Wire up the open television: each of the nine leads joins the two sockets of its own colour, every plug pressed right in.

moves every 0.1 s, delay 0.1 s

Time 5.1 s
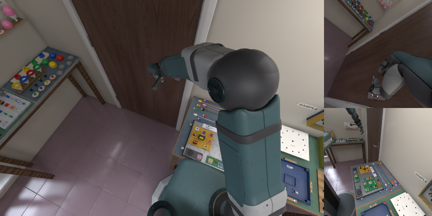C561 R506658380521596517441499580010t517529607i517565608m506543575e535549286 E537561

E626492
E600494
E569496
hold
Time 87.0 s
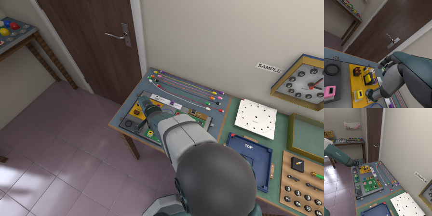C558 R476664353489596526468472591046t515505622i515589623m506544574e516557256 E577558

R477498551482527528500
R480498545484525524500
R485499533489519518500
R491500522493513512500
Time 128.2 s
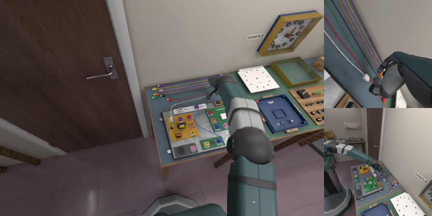C558 R575679392535593510474500596005t518531605i519559606m507544572e553595279 E577558

R501500498500508506500t498482514i496521514
R501500497500511509500t498477514i497524514
R502501497500514511500t498479511
R502501496500515512500i500511504
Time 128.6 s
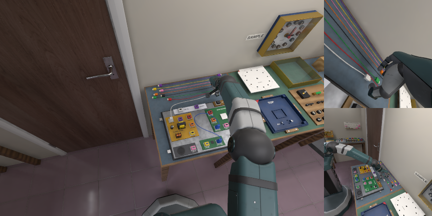C558 R575679391526596506486498599034t516514619i515582621m507544575e553595279 E577558

R502501496500515512500t498495502
R502501496500515512500
R502501496500516512500
R502501496500516512500
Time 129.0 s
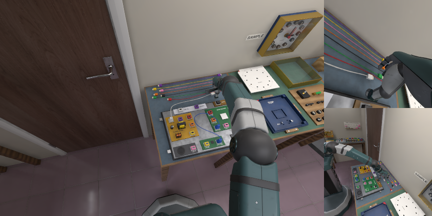C558 R575680389509600502509497600046t514505622i515589623m507544575e555595279 E577558

R502501495500515511500
R502501495500515511500
R502501496500516511500
R502501496500516511500
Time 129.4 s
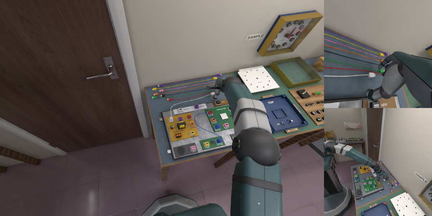C558 R575681387492600502532501595046t514505622i515589623m507544575e556594278 E577558

R502502495500515511500
R502502495499515511500
R502502495499516511500
R502503495500515510500
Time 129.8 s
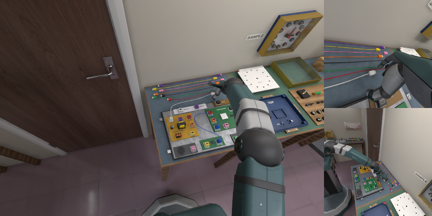C558 R576681386477597505552508585046t514505622i515589623m507544575e557593278 E577558

R502504495500514509500
R501507497500509506500
R501510499500504503500
R500509500
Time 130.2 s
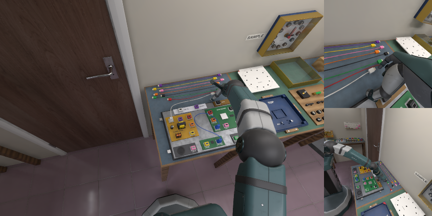C558 R576684384468594509565515575046t514505622i515589623m507544575e557593278 E577558

R500506502
R498504507
R496503513t501501498i500497495
R495499514t502508491i501489485
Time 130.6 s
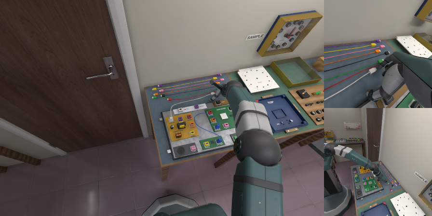C558 R576685387467594510565515575045t514505622i515587623m507544575e558596279 E577558

R496495511500498500500t502511485
R498489505500495497500t501511486i501491490
R499489501500492495500t501509492i501492497
R499492501501488492500t501509497i501489499
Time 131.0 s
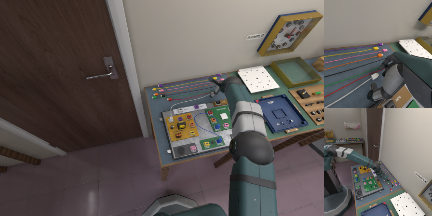C558 R575683390469595508562514578027t516517608i516575608m507544575e557601280 E577558

R499496501501486490500t502511499i501495500
R499497501500485490500t501508500i501495500
R498497502500484489500t500499499i501497499m500500499
R498498502501484489500t499496500i500498500
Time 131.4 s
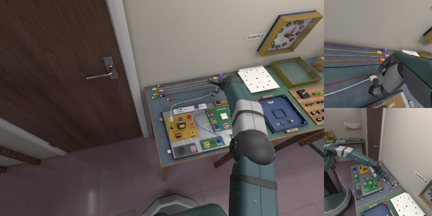C558 R575681390482598503546505589012t517528607i518567608m507544575e556600279 E577558

R499498501501485489500t500499500
R499498500500485489500t500502500
R499498501500485488500t501504500
R499499501500485488500t500504498i501495498
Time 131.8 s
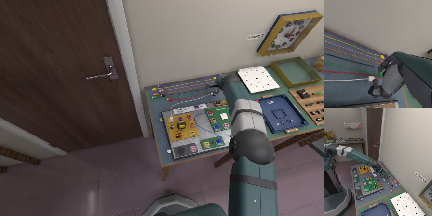C558 R575681391500600502522498598013t517527606i517565608m507544574e555598279 E577558

R499499500501485488500t501510496i502489495m500500497
R498499500501485488500t500502499i500498499m499500500
R499498501500485488500t500499502i499504502
R499498501500486488500m500500502
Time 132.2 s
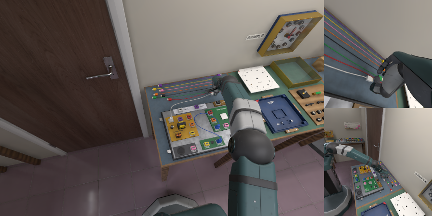C558 R575680391517598504499496600006t518532605i518561606m506543573e554597279 E577558

R499498500501486488500
R499498500501486488500t500499500
R498499500500486488500
R499499500500488489500
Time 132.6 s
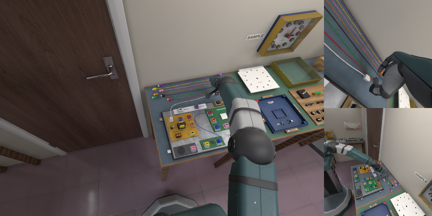C558 R576679392531595510480496598010t517529606i517565608m507543574e553595279 E577558

R499499499500490491500
R500499500
hold
R500501500500500500500
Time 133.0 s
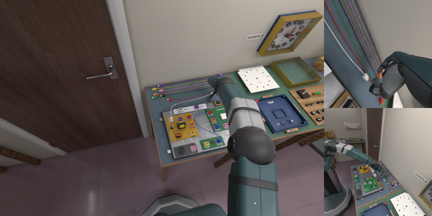C558 R575679392539591514469499595010t517529606i517565608m507543574e553594279 E577558

hold
Rt499494500i499506500
R500500501502501501500t498485505i498517505
R500500502503502502500t498481512i498522515
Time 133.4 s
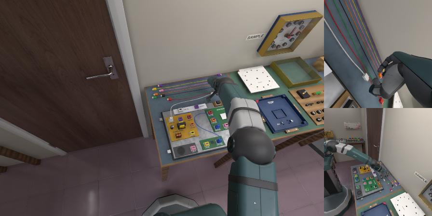C558 R575679392539591514469499595014t517527606i517568608m507543574e553594279 E577558

R500501503505504503500t499481515
R499501503506504503500t499488511
R499502504506504504500i500502502
R499502504506504504500
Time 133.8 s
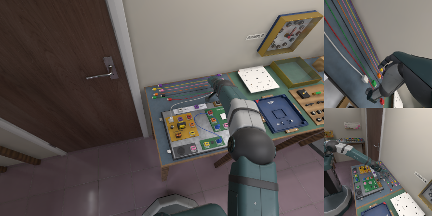C558 R575680393537591519474491596045t515506622i515588623m507543574e553593279 E577558

R499502504506504504500
R499501504506504504500
R499501504506504504500
R499502504507504504500
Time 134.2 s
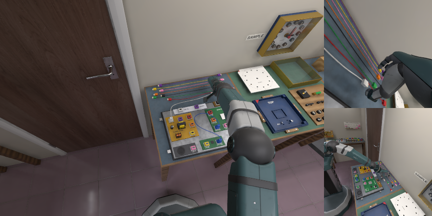C558 R574680395532591524481481596046t515505622i515589623m507543574e553594279 E577558

R500503503506503503500
R500505502504502502500
R500507501
R499508501
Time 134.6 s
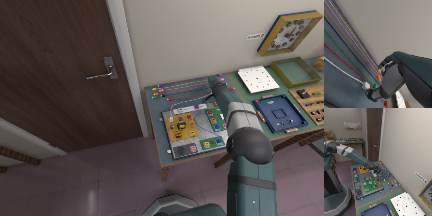C558 R574682397530591530485474595046t515505622i515589623m507543574e553595279 E577558

R498506505
R497501508
R497495508500500500500t498500500
R497489508
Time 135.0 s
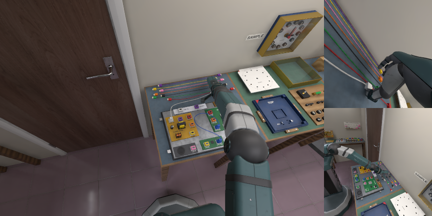C558 R573684399529591530485474595046t514505622i515589623m507543574e552599280 E577558

R495489514501499500500t499500500
R493493519
R494502517500499500500
R496506511500499500500
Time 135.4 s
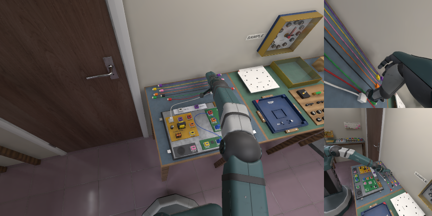C558 R571680405529591530484473595046t513505622i515589623m507543574e551605281 E577558

R498507503t501500500
R500505498
R502503493
R504500488500501500500t501502498i500496495
